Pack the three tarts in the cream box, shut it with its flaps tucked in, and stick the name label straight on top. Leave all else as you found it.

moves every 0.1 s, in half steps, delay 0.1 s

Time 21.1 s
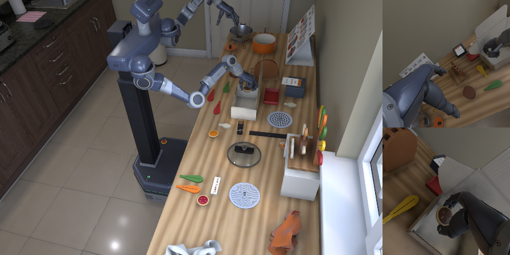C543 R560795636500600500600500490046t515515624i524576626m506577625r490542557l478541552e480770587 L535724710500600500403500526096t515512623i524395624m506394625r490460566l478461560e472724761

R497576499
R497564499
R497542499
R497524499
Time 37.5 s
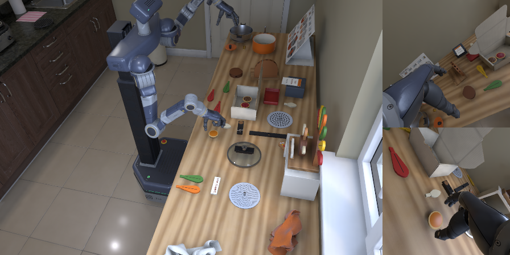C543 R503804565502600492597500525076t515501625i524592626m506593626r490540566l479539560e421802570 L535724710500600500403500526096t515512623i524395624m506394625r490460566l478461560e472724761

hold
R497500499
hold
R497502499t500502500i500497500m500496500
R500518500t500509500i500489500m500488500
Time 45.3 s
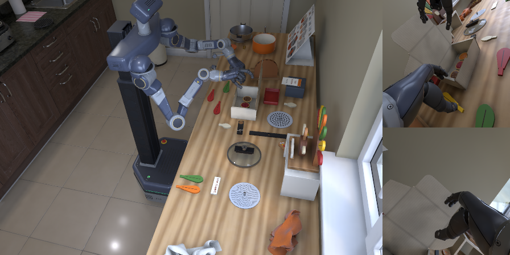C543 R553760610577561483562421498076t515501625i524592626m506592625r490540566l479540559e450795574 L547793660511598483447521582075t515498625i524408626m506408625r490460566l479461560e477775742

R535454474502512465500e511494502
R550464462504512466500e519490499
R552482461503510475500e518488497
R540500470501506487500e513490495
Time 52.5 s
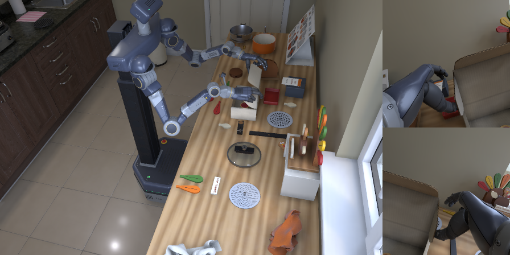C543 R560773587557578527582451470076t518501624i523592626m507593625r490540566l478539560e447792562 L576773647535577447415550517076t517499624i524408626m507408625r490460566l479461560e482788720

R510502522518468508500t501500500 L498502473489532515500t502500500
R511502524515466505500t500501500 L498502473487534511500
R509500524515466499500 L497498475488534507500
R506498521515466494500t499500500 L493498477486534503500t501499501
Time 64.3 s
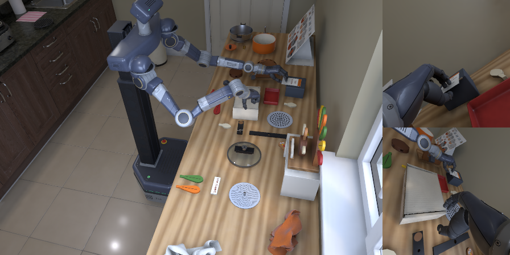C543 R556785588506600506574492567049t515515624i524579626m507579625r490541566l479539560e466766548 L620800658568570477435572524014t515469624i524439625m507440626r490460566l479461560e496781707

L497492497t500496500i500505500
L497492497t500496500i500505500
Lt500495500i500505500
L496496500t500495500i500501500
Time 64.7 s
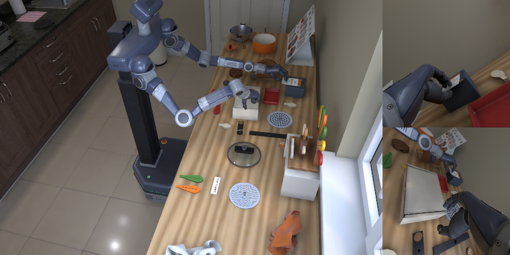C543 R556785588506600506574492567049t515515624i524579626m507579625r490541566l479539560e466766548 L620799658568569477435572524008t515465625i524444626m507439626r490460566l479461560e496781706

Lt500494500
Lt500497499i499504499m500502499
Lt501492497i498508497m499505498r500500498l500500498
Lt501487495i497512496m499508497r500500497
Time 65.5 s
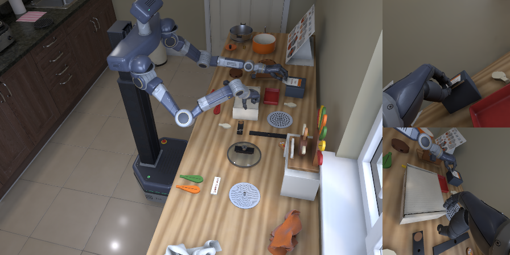C543 R556786588506600506574492567049t515515624i524579626m507579625r490541566l479539560e466766548 L620797658568569477435572523000t515458623i524445626m506445623r490460562l479461556e496782706

L476452505r500500497l500500498
L477434507t502490496i498509496m500505498l500500498
L482424505r500499497l500500498e500502489
L482420498503500507500l500499498e512492487
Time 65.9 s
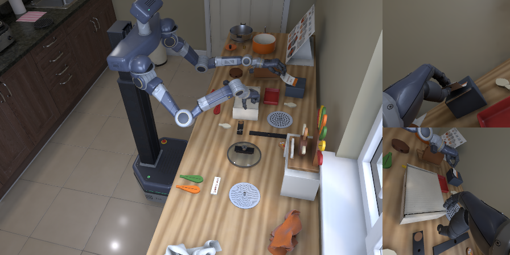C543 R555785588506600506574492567049t515515624i524579626m507579625r490541566l479539560e466766548 L616786659568569477435572524000t515457623i524448625m506444624r490460559l479460554e492786702

L477422491506498515500e520486480
L458438473505496519500i498508497m499505497r500499498l500499499
L437456458503494518500
L423472448502492516500
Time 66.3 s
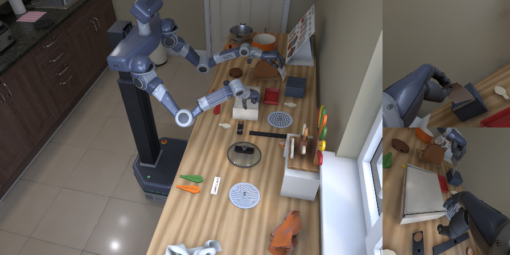C543 R556786588506600506574492567049t515515624i524579626m507579625r490541566l479539560e466766548 L609772655560577481426563524000t515457623i524448625m506445624r490459557l478459552e494785697

L416486446501492513500r499499499l500499499
L413494445498490507500
R498500501 L412500443496490501500
L410504442496492495500
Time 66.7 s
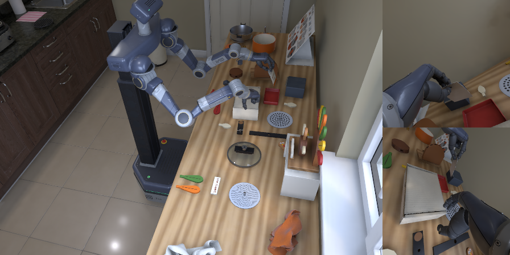C543 R556785588506600506574492567049t515515624i524579626m507579625r490541566l479539560e466766548 L590769644556581484420558518000t515457623i524448625m506445623r490458556l478458551e489790690

L408506443495492491500
L409506445494492485500
L409508447493492481500
L410510449493492477500
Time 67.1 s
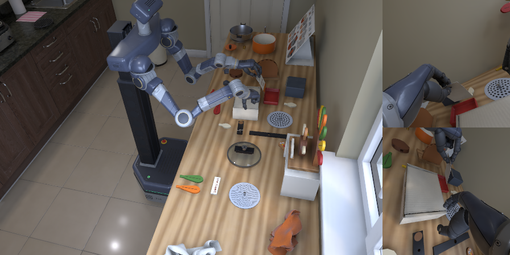C543 R556786588506600506574492567049t515515624i524579626m507579625r490541566l479539560e466766548 L570770632564575485425566510000t515457623i524448625m506445623r490458556l478458551e476797685

L413510452495492474500
L431508460497496480500
L458506473497498486500t502490497m500506497r500499500
L481504488
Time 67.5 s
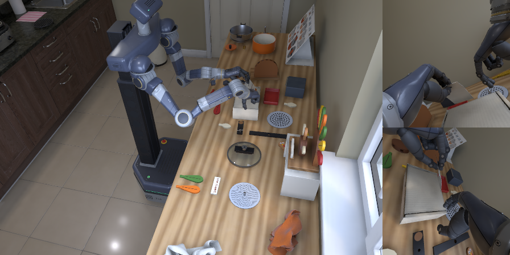C543 R555786588506600506574492567049t515515624i524579626m507579625r490541566l479539560e466766548 L554771622576563485436577504000t515457623i524448625m506445623r490458556l478458551e462802686

L494502496499500498500
hold
hold
hold
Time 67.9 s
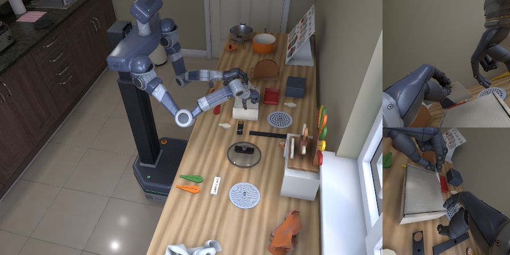C543 R556786588506600506574492567049t515515624i524579626m507579625r490541566l479539560e466766548 L553772620577562485438578503000t515457623i524448625m506445623r490457556l478458551e460803686

hold
L500500504
hold
hold
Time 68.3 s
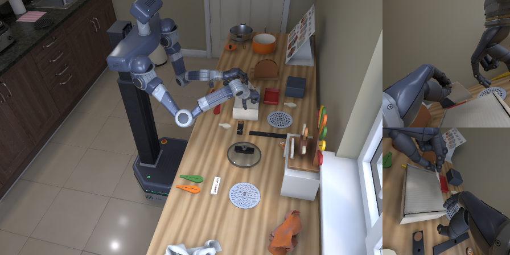C543 R556786588506600506574492567049t515515624i524579626m507579625r490541566l479539560e466766548 L553772621577562485438578503000t515457623i524448625m506445623r490457556l478458551e460803686

hold
L503512501496498501500
R499498503 L505524502494498500500
R500498504500498500500 L503530503494498500500
R502498512 L500532504494498500500
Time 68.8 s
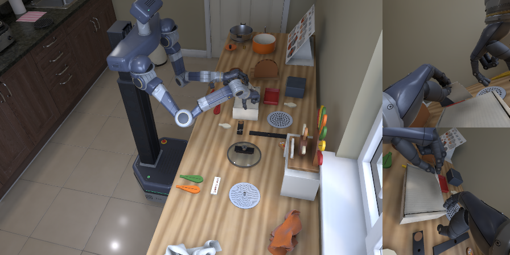C543 R556786588506600506574492567049t515515624i524579626m507579625r490541566l479539560e467766548 L554775621577562484438578501000t515457623i524448625m506445623r490457556l478458551e459803687

R510502539500494500500e520488514 L489534504t502491496m499507496
R520506565498492501500e533482526 L479538506
R525506583496490501500 L477536507
R525510589497488503500 L481532505501500502500
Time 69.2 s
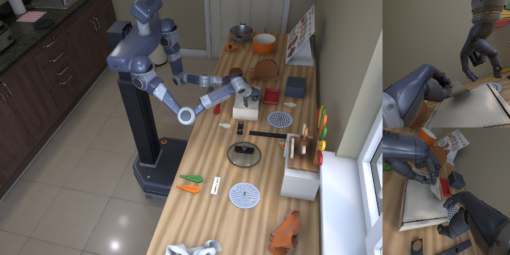C543 R558786596505600506571492570048t515515624i524579626m507579625r490541566l479539560e471764551 L552783621577561483437578498000t515458623i524448625m506445623r490457556l478458551e454804689

R523514583495488504500 L484530504501500504500
R517520573495490504500 L488528502502500506500
R510526554493492505500 L492518501
R505530536493492505500 L496508501501500502500
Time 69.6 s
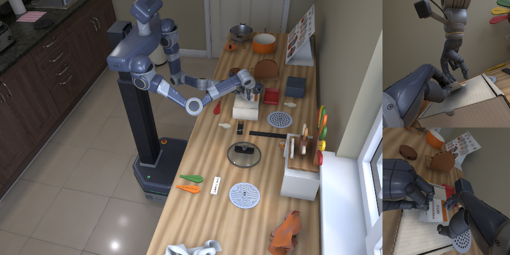C543 R564790614501600502565497576048t515515624i524579626m507579625r490541566l479539560e480760563 L549790622575563483435576499000t515458623i524449625m505445623r490457556l478458551e449805691

R501526519496496501500 L498502501
R498520505
R496518500
hold
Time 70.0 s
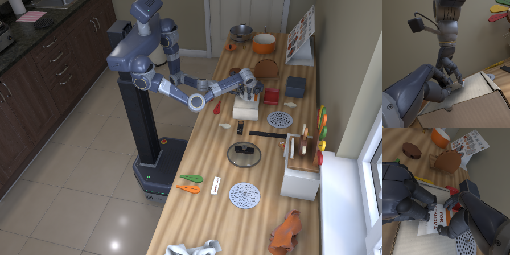C543 R565794619500600500562501578048t515515624i523577625m507579625r490541566l479539560e482759567 L548792622575564484435576499000t515458623i524449625m505446623r490457556l478458551e449805692

Rt500500501
Ri501503501
Rt500501501i501504501 Lt502492498i498505498m500504498
Lt501497499i499502499m500501499
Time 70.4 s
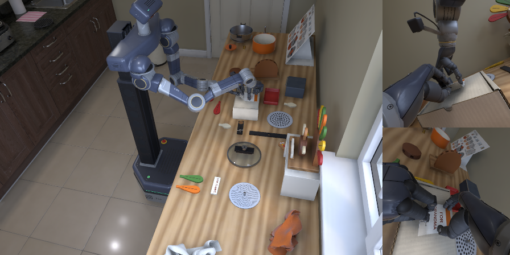C543 R565794619500600500562500578048t515514624i523576625m507579625r490541566l479539560e482759568 L549792622575564484435576499000t515458623i524449625m505446623r490457556l478458551e449805692

Ri501505500 Lt500501500i500499500m500499500
Rt500501500i501506500 Lt500502500i501498500m500498500
Lt500503499i501496500m500496500
Ri501506501m500500501 Lt500503499i500495500m500495500
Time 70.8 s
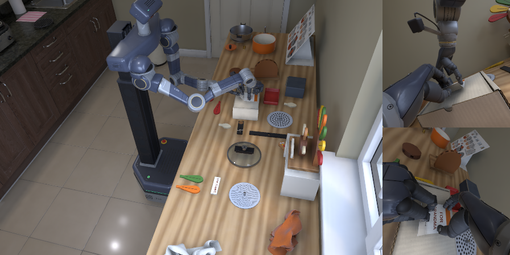C543 R565794619500600500562500578048t515514625i523577625m507579625r490541566l479539560e482759568 L548791622575564484435576499000t514461624i524448625m505445623r490457556l478458551e449805692

Ri502507501 Lt501505500i500491501m500495502r500502503l501502502
Rt500501500 Lt501505500r500503504l500501503
Lt502505501i500495500m501498502r500501505l501502506
Ri501507501m500501501 Lt502504501r500501503l500501504
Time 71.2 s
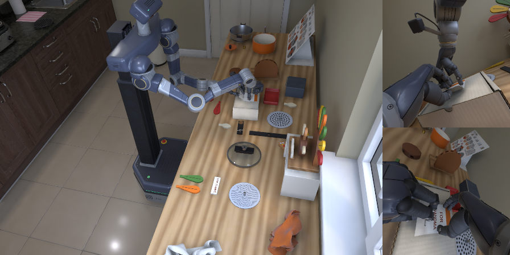C543 R565794619500600500562500578049t515514625i524578625m507578625r490541566l479539560e482759568 L548791622575564484435576499013t514467624i524440626m506439624r490459558l478460553e449805692

R495516498500500500500 Lr500500502
Ri500506500 L498498501t502501500m500499500r500500502l500500502
R497516497502500499500t500502500 Lr500500502
Lt502499500r500500502
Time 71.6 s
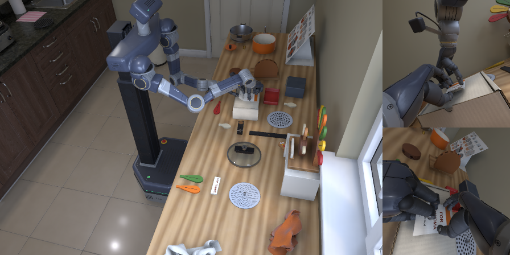C543 R565794619501600501562499578051t515515625i525582626m506579625r490541566l479539560e481760567 L548791622575564484435576499018t514472625i524438625m506438625r490459562l478461557e449805692

R495514498502500499500t500505500i499499500m500499500 Lt502498500r500500502l501500502
Rt500510499i499495500m500496499r500500498l500500498 L494496500t502497500r500500502
R497514497499500503500t501516497i499492499m500493498r500500497 L492496501r500500502
R497514499t500500499i500496500m500502500r500500501l500500501 L488494502t502497499
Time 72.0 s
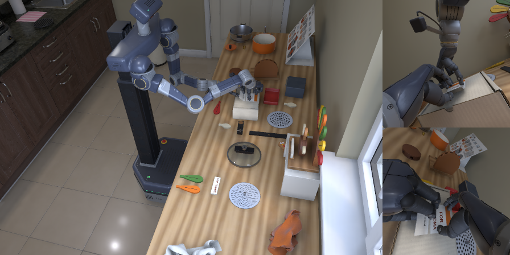C543 R565794619502600502562497579050t515515624i524583626m507577625r490541566l479539559e481761567 L548791623575564484435576499019t515471625i524438625m506438625r490459565l479461559e449805692

Rt499497500r500500502l500500501 L486494503
R495512498498502501500t499491502m500507502r500500502 Lt501497499
Rt499492502m500506502 Lt499499500
Rt499493501i500502500m500506501 L500500500
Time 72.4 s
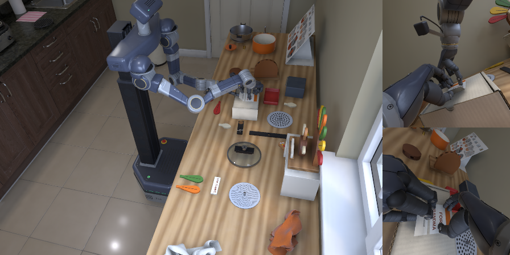C543 R565794619501600501562498578044t515518624i524577625m506576624r490540566l478539559e481761567 L546790623575564483435576499016t517469624i524438625m506438625r490459566l479461560e448805692

Rt499493500 Lt498500500
Rt499492500
Rm500505501
hold
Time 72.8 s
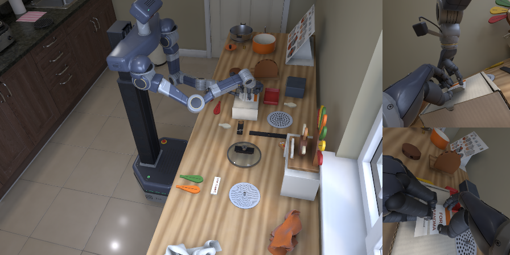C543 R565794620501600501562499578048t515516624i524579625m506578625r490540566l478539559e481760567 L546790623575564483435576499016t515468624i524438625m506438625r490459566l479461560e448805692

Ri500499500m500505502 L499500498
hold
hold
hold
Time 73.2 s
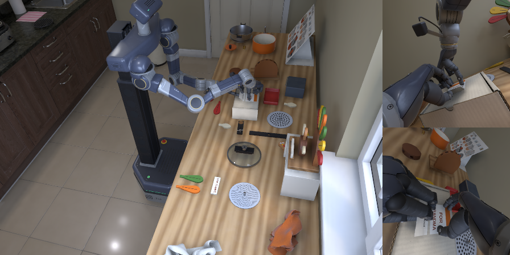C543 R565794620501600501562499578051t515513624i524579625m506579625r490540566l478539559e481760567 L546790623575564484435576499016t515468624i524438625m506438625r490459566l479461560e448805692

L486500503
Rt500498500 L471498507
R497514497501500502500 L452494514
R497512497t500499500m500504502 L441494520
